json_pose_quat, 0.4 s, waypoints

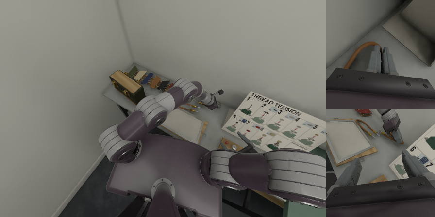R 233 -308 153, 79 45 -42, 61 -68 41, 94. L 499 -281 49, 21 -72 -66, -96 -28 0, 8. Base. Camera 4 11 802, 45 11 -88, 22 -98 0
{"right": {"position": [0.233, -0.308, 0.153], "rotation": [0.016, -0.741, -0.399, -0.540], "gripper": 0.094}, "left": {"position": [0.499, -0.281, 0.049], "rotation": [0.247, 0.728, -0.547, 0.331], "gripper": 0.008}, "base": [0.000, 0.000, 0.000]}

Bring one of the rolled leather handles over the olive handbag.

{"left": {"position": [0.528, -0.226, 0.184], "rotation": [0.246, 0.734, -0.543, 0.327], "gripper": 0.000}}
